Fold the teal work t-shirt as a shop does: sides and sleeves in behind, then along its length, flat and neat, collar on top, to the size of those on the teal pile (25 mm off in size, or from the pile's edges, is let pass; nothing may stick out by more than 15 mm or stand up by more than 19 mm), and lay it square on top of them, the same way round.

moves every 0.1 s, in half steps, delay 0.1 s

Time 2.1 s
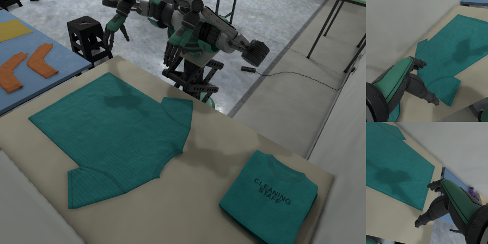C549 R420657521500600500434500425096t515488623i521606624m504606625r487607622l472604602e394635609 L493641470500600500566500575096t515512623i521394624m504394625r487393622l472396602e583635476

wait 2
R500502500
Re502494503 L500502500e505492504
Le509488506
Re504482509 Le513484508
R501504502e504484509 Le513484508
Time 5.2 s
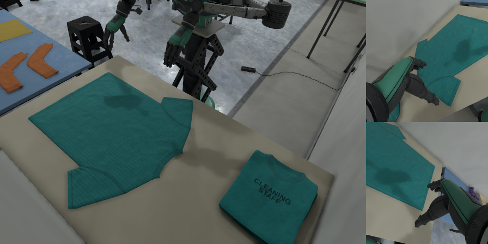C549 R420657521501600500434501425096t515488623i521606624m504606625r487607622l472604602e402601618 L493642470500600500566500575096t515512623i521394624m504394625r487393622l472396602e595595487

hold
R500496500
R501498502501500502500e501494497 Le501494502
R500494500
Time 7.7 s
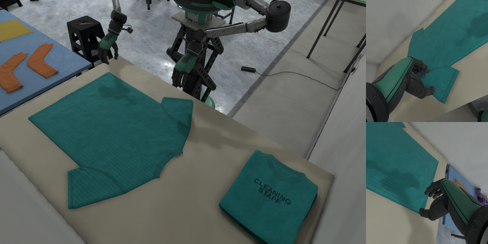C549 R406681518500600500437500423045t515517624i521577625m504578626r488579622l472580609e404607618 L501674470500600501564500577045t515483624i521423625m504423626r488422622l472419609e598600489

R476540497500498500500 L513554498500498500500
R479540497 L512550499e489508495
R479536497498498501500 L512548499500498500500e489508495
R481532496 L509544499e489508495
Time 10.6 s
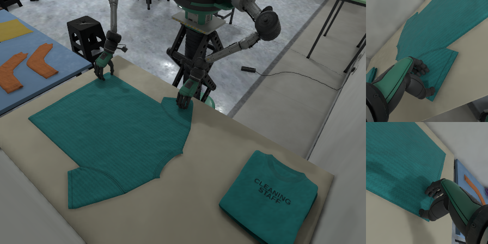C549 R396707517500600500439500421047t515516624i521578625m504578625r488579622l472580609e407618612 L507707467500600500561500579047t515484624i521422625m504422625r488422622l472419609e591609486

R500508500 L500508500
R501508502 L500506500
R500500500 L500500500
R500498500
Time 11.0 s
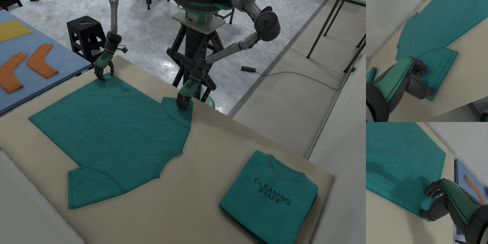C549 R396708517500600500439500421047t515516624i521578625m504578625r488579622l472580609e407619612 L507708467500600500561500579046t515484624i521423625m504423625r488422622l472419609e590609486

R500500500 L500500500t500500501i500500501
hold
hold
hold
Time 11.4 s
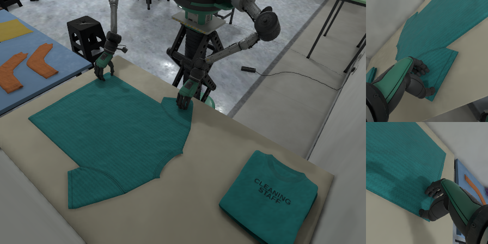C549 R396708517500600500439500421047t515516624i521578625m504578625r488579622l472580609e407619612 L507708467500600500561500579046t515484625i521423626m504423625r488422622l472419609e590609486

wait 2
R500502500 L501504502i500499499m499499500
R500506500
Lt500501499
R501508502 L500506500
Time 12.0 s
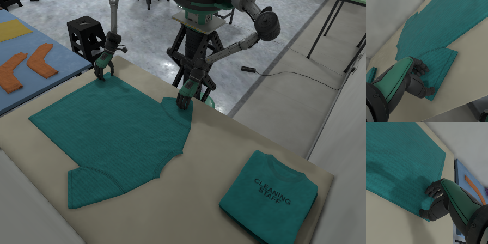C549 R396708517500600500439500421047t515516624i521578625m504578625r488579622l472580609e407619612 L507708468500600500561500579046t515483625i521422625m503422625r488422622l472419609e590609486

hold
Ri500500501 Li500501501m500500501
Lt500501500m501500501
hold
L500506500
R500506500i500499500r500497500l500498500 Li500501499r500503500l500502500
Rt500506500i500496499m500499500r500493500l500494500 L500508500t500494500i500504499m500502500r500507500l500507500
R499508498t501513499i500493499m500497500 L499506498t501488499i500507499m500503499
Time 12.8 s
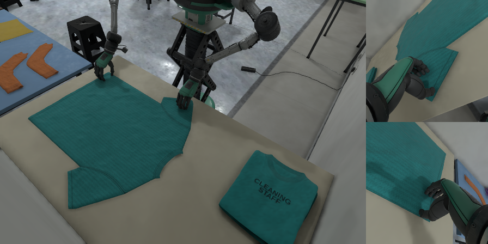C549 R396708517500600499439499421047t515516624i521577626m504578625r488577622l472579609e407619612 L507708467499600499561501579046t515484624i521423625m504423625r488423622l472421609e590609486

R498508497t502522496i500488498m500494499l500496500 L498506497t502478497i500511499m500506499
R498506497t503529492i500484497m500491498r500497500l500497500 L498506497t503471492i500516497m500509498r500503500l500503500
R498506497t502521493i500486497m500491498r500496500l500495500 L498506497i500514497m500509499r500504500l500504500
R497506499t500508498i500492499m500494500r500494500l500494500 Lt500490497m500507499r500506500l500507500
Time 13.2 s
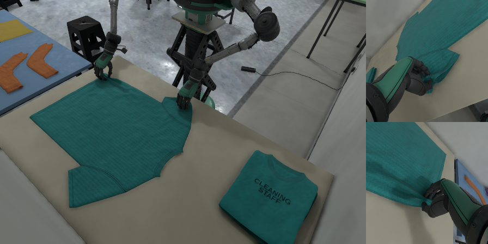C549 R395708516500600500439500421011t517541619i521564623m504570623r488571622l472573609e408619611 L506708467500600500561500579011t517459619i521436623m504431623r488429622l472427609e590609486

R497504499t499497502i500497500r500494500l500494500 L499504498t499504503i500503501m500503501r500507500l500507500
R499506498t499495503i500499501r500495500l500495500 L499504498t498507504i500501501
R498506497t499493503i500501501m500501501r500499500l500499500 L498504497t499509504i500498502m500499502r500502500l500501500
R496506498t499490503i500504501r500502500l500502500 L498506497t499511504i500494502r500498500l500498500
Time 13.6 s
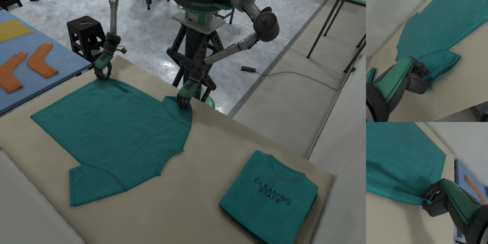C549 R395708515500600499439500421008t516539621i521560623m504565623r488564622l472566609e408619610 L506708466500600500561500579006t516460621i521441623m504436623r488436622l472434609e589610486

R496508498t499489503i500506502m500502502r500503500l500503500 L498506497t499512503i500492502m500497502r500496500l500496500
R496508498t499493503i500504502m500500502r500501500l500501500 L498508497i500494502m500498502r500499500l500499500
Rt499499501m500502501r500496500l500496500 L498508497t499508502i500495501
R496510498t500507499i500498500m499500500r500495500l500495500 L499508496t499503502i500499501m500501501r500503500l500503500
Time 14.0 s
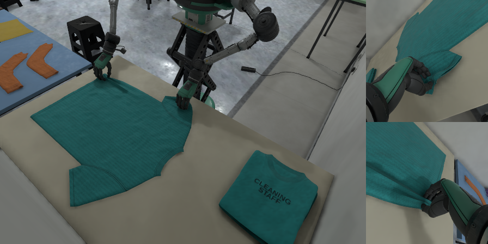C549 R394708515500600499439499421017t516532624i521563625m504565625r488566622l472568609e408619610 L505708466499600500561501579017t515468623i521437625m504436625r488434622l472432609e589610485

R496510498t501514496i500494498m500498499r500495500l500495500 L498508494t500496500i500501500r500505500l500506500
R496508498t502518494i500492497m500496499 L498506494t501488497i500506499m500502499r500505500
R498508497t502518493i500490497m500495499r500498500 L498506494t502477492i500511497m500505498r500505500l500505500
R497506495t502518492i499489497m500495499l500499500 L497506495t503475490i500513496m500506498
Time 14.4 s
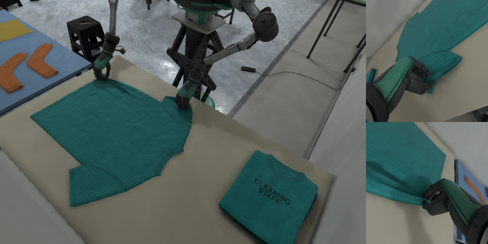C549 R393708514500600499439500421005t516541622i521560624m504563624r488561622l472563609e408619609 L504708465500600500561500579008t516462623i521440624m504438624r488439622l472438610e588609485

R497506495t502521490i499488496m500495498r500499500l500499500 L497504495t502480491i499511496m500506498r500502500
R497506495t502522489i499487495m500495498r500498500l500498500 L496504493t502481491i499512496m500505499r500502500l501502500
R495508496t503523489 Lt503480490i499513495m500505499r500502500
Rm501495499l501498500 L497506495t503480490i500514495r500503500l500503500
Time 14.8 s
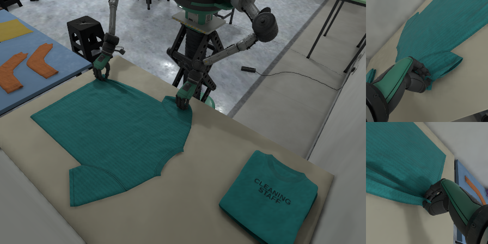C549 R393708513500600499439500421003t516542622i520559624m504560623r488559622l472561609e408619608 L504708464500600500561500579000t516456621i520442624m504443623r488442622l472440610e588610485

Ri500486495r500499500 Lt503479490i500515495m500505499
Rr500499500 Lm500504498r500502500l500502500
Rt503524488m500494498l500499500 Lt503478489i499516494m500505498r500502500l500502500
R500506500i499485495r500499500 L499506498r500502500l500502500
Rr500499500l500499500 Li498517494
R500508500l500499500 Lt502478489r500501500
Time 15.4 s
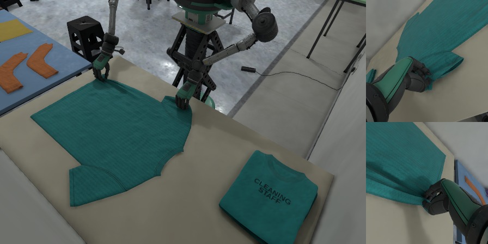C549 R393708513500600499439499421003t516542622i521559624m504559624r488557622l473559609e408619608 L504708463500600500561500579000t516455621i522442625m504446623r488447622l472444610e588610485

Ri499484494m500494498r500499500l500499500 Lm501505498r500501500l500501500
Rt503525488r500499500 L500506500t503477488i498517493
Rl500499500 Lr500501500l500501500
Rr500499500
Rm500493497r500499500
Ri500483494
hold
R498504501r500499500l500499500 L500502500
R501502502t503526487 L501498502
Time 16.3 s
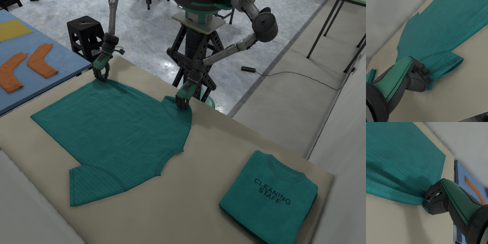C549 R393708513500600499439499421002t516541622i521559625m503559624r488556622l472557609e408619608 L504708463499600500561501579000t516455621i522442625m504446623r488448622l472446610e588610485

R502496503 L501494502
R503492505 L501488502
R503488505503500501500r500499500 L502486503t503477488
R505486504 L504488507
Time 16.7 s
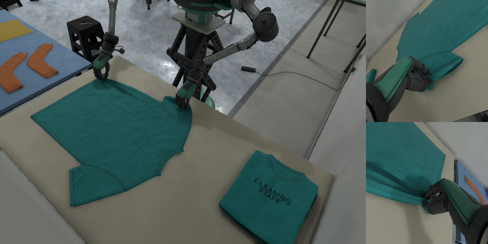C549 R393707514500600500439500421002t517542622i522559625m503559624r488555622l472556609e408619609 L504707464500600500561500579000t516455621i522442625m504446623r488448622l472446610e589609485

R506492506 L506492508
R506496508 L507496507m500506498
R507498510 L508498509l500501500
R508498512 L508498512r500501500
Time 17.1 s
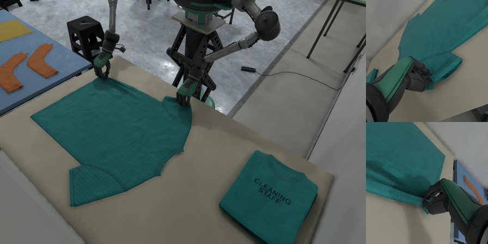C549 R394706515500600501439501421002t517542622i522559625m503559624r488554622l472556609e407617610 L505705465500600500561500579000t516455621i522442626m504446624r488448622l472446610e590608486

R511498512 L511498512t503476488i498518492
R512498514 L512498514
R511498517 L513498516
R512500518 L513498516i498519492
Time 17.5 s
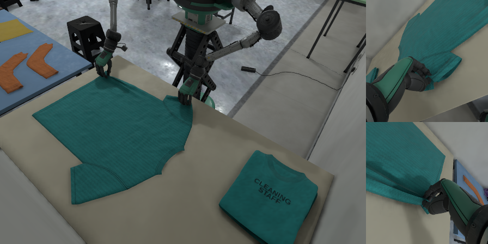C549 R396705517500600501439501421002t517542622i522559625m503559624r488554622l472556609e407617613 L507705468500600500561500579000t516454622i522442626m504446624r488449622l472447610e593608487

R514500517 L512498518m500507497
R515498519 L513498520r500501500l501501500
R516498520 L516498520
R517498522 L519498521i496520492m501506497
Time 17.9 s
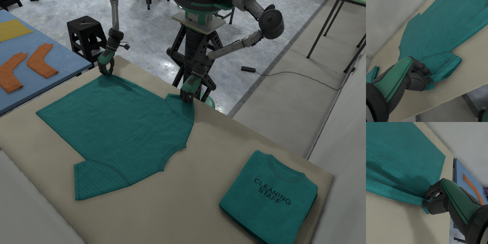C549 R398705521500600501439501421002t517542622i522559625m503559624r488554622l472556609e406617616 L509704471500600500561500579000t517453622i524442626m504446624r488449622l472447610e595607488

R517500522 L518500524
R518500524 L518500524
R518500524 L518500524t503477488
R520500523 L518498524
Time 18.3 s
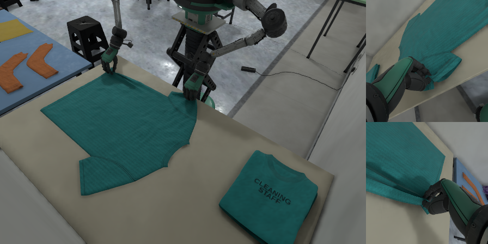C549 R403705526500600501439500421002t517542622i522559625m503559624r488554622l472556609e406617621 L514704477500600500561500579000t516453622i521441626m503447624r488450622l473448610e599607490

R518500524 L520498523
R518500524 L520500523
R517500522 L517500522
R519500521 L516500523
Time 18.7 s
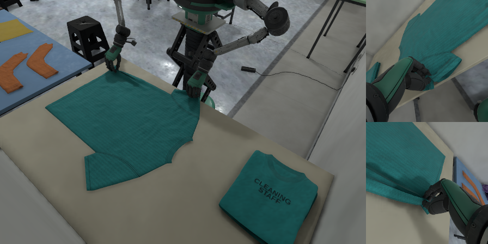C549 R407705531500600501439500421002t517542622i522559625m503559624r488554622l472556609e406617625 L518704482500600500561500579000t516453622i521441626m503447624r488450622l473448610e602606492

R516500520 L516500520
R515500519 L515500519
R514500517 L514500517
R510500515 L512500514
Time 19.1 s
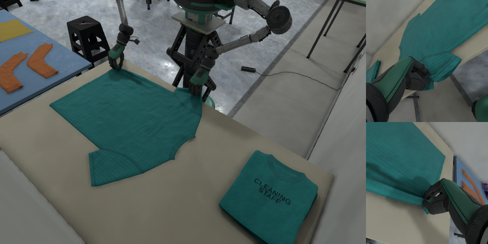C549 R410705536500600501439500421002t517542622i522559625m503559624r488554622l472556609e406617629 L521704486500600500561500579000t516453622i521441626m503447624r488450622l473448610e604605494

R509500513 L511500512
R509500511 L508500509
hold
L501500502
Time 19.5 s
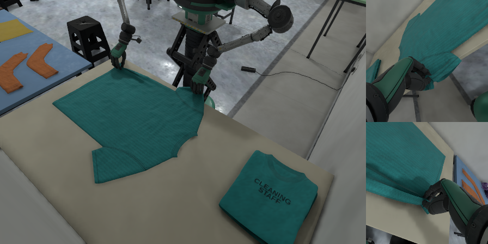C549 R412705538500600501439500421002t517542622i522559625m503559624r488554622l472556609e406617631 L523704489500600500561500579000t516453622i521441626m503447624r488450622l473448610e606605495

hold
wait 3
R500498500 L499492498
L495486496
R500496500 L493484493
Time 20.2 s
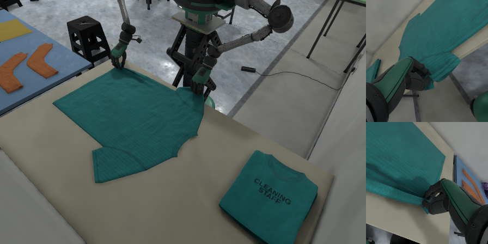C549 R412705539500600501439501421002t517542622i522559625m503559624r488554622l472556609e406617631 L523703489500600500561500579000t516453622i521441626m503447624r488450622l473448610e606605495

R499496498499500498500 L493482493
R499496498 L494480492
R497496499 L493478490
R499494498 L491476487
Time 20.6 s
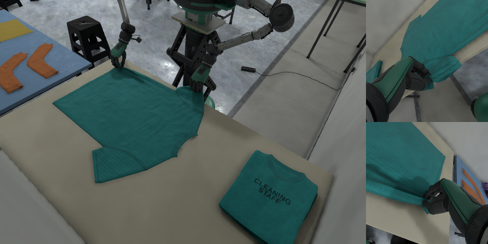C549 R412704538500600500439501421002t517542622i522559625m503559624r488554622l472556609e406616631 L522700487500600500561500579000t516453622i521441626m503447624r488450622l473448610e607603496

R499494498 L489474488
R498494497 L488474486
R498492497 L488474486
R497492495 L487472484
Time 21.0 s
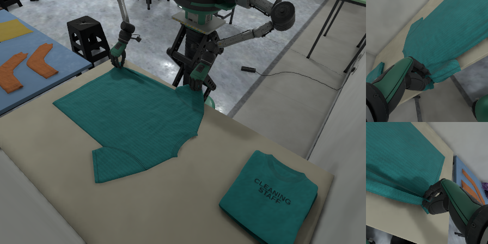C549 R412703538501600500439501421002t517542622i522559625m503559624r488554622l472556609e406616631 L520694484500600500561500579000t516453622i521441626m503447624r488450622l473448610e608602497

R497492495 L486472483
R497490495 L487472480501500497500
R496488493502500499500 L486470478
R493488493 L483470478503500498500
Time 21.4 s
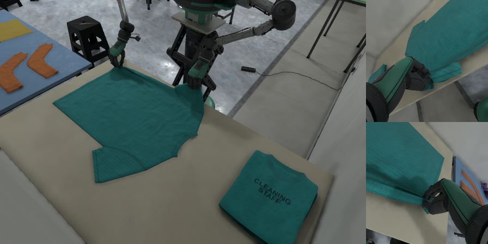C549 R411701537500600500439501421002t517542622i522559625m503559624r488554622l472556609e406615631 L517688481501600500561499579000t516453622i521441626m503447624r488450622l473448610e608601497

R493488493503500498500 L480470477
R493488493 L480470477502500499500
R494488492502500496500 L482468476502500499500
R493490490 L481468475503500498500
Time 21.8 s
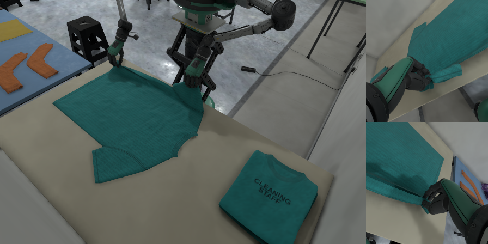C549 R410699535502600502439503421002t517542622i522559625m503559624r488554622l472556609e405614630 L513682476502600502561497579000t516453622i521441626m503447624r488450622l473448610e606600495

R492488491503500498500 L479466473503500498500
R491490489 L478466471503500498500
R492490488503500498500 L478466471502500496500
R492492488503500498500 L476470471502500496500e478492481
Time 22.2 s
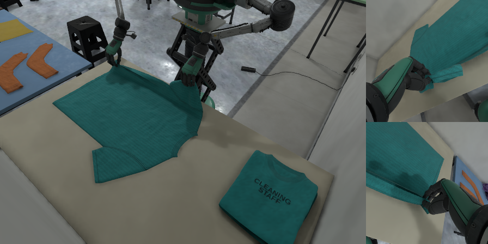C549 R408696533504600504439505421002t517542622i522559625m503559624r488554622l472556609e405613628 L509675470503600505561494579000t516453622i521441626m503447624r488450622l473448610e604600493

R491492489503500498500 L474476469503500498500
R491494489503500498500 L473482467503500498500
R491498489503500498500 L473490467503500498500
R492498488505500497500 L472492466503500498500
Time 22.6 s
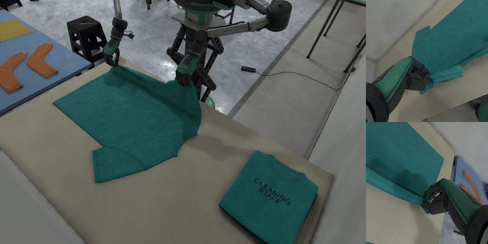C549 R406695531505600507439509421002t517542622i522559625m503559624r488554622l472556609e404612625 L503670463506600507561491579000t516453622i521441626m503447624r488450622l473448610e598599489

R489498488 L473494463503500498500
R489498488502500496500 L473496463502500496500
R491498489504500495500 L471496464502500496500
R491498489505500497500 L472496466503500498500
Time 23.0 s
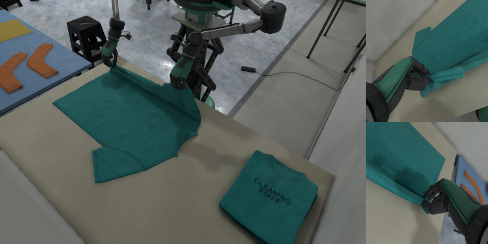C549 R405695528508599509440512421002t517542622i522559625m503559624r488554622l472556609e404612622 L497669455508599510561487579000t516453622i521441626m503447624r488450622l473448610e591599485

R492498488503500498500e499492481 L474498469503500498500
R492500488503500498500 L476500471503500498500
R492500491503500498500 L478504471503500498500
R493502493505502497500 L481510475503500498500
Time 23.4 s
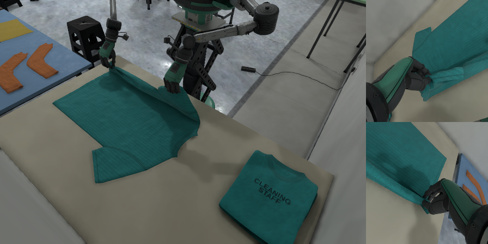C549 R403695526510599513440516422002t517542622i522559625m503559624r488554622l472556609e404610618 L492668448510599513560484578000t516453622i521441626m503447624r488450622l473448610e583600482

R494502492 L482512476503500498500e467498491
R494504492503500498500i498482493 L483514478503500498500
R493504493503500498500 L484516480503500498500
R494504494503500498500 L486520483
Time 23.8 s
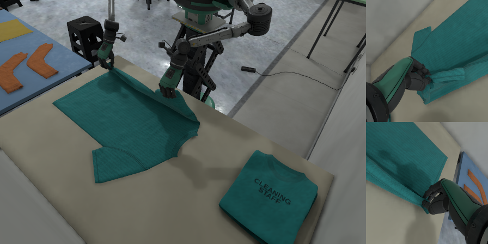C549 R401695524512598515440520422002t517542622i521559625m503559624r488554622l472556609e405611615 L488671443512598516560480577000t516453622i521441626m503447624r488450622l473448610e576600480

R494504494503500498500 L487518484501500497500
R497504495503500498500 L488516486501500497500
R497504495503500498500 L488516486503500498500
R498504497t503525487 L491514487
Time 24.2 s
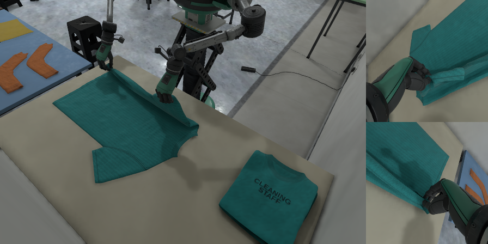C549 R400696523514597518440523423002t516543622i519560626m503559624r488554622l472556609e405611613 L485675439514597518560477577000t516453622i521441626m503447624r488450622l473448610e570602479

R498502497502500499500 L493512490
R499500498 L497508495500500500500
hold
hold
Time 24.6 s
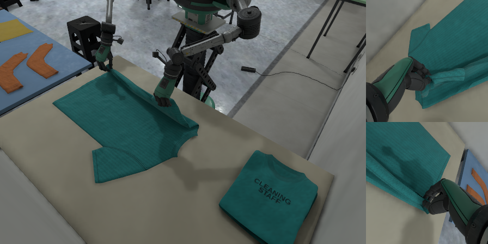C549 R400697522515597519441524423002t516543622i519560626m503559624r488554622l472556609e406611611 L483678437515597519560476577000t516453622i521441626m503447624r488450622l473448610e567603478

R500500500
hold
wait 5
R501500504 L501498504 B501500500
R504500509 L503498508 B504501501
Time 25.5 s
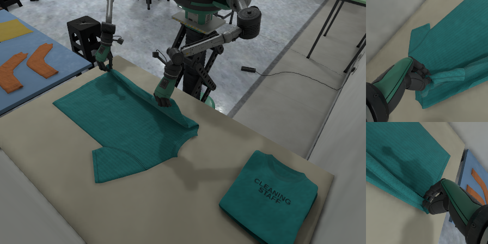C549 R400697522515597519441524423002t516543622i519560626m503559624r488554622l472556609e406612611 L483678437515597519560476577000t516453622i521441626m503447624r488450622l473448610e567603478

R506500516 L503500512 B506501501
R507500517 L504502514 B509502502
R507500522 L506502520502502499500 B511502502
R512500525499502498500 L508500523 B512502503
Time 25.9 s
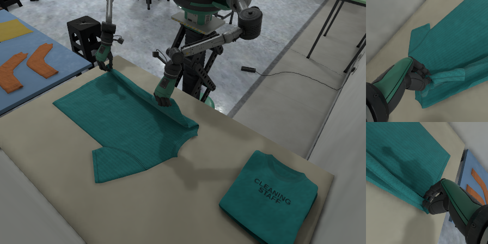C549 R400697523515597519441524423002t516543622i519560626m503559624r488554622l472556609e404611612 L483678438515597519559476577000t516453622i521441626m503447624r488450622l473448610e568603477

R512500528 L509500525 B513503503
R514498532502502499500 L509498528 B515503503
R514498532 L509498528500502500500 B515503503
R513500530 L508500526 B514503503
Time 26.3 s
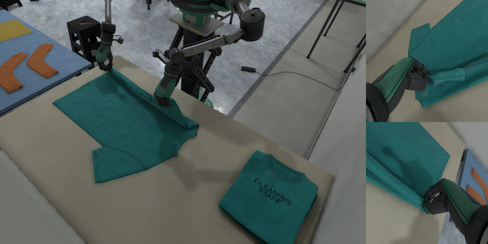C549 R400697523515597519441524423002t516543622i519560626m503559624r488554622l472556609e400611611 L483677438515597519559476577000t516453622i521441626m503447624r488450622l473448610e569603472

R511502531 L508500526 B514503503
R513500530500502500500 L511500527 B514502503
R511500527 L508500523 B512502503
R509500521 L506498520500502500500 B510502502
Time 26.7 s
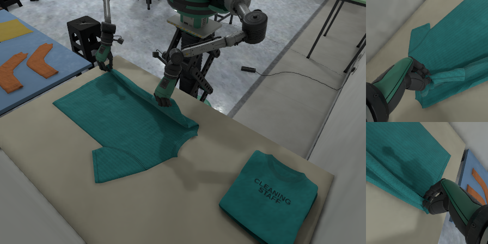C549 R400697523515597519441524423002t516543622i519560626m503559624r488554622l472556609e396610610 L484678438515597519559476577000t516453622i521441626m503447624r488450622l473448610e571603468

R507500517 L506498516 B508502502
R506498513 L505498511 B505501501
B502501500
L501498504
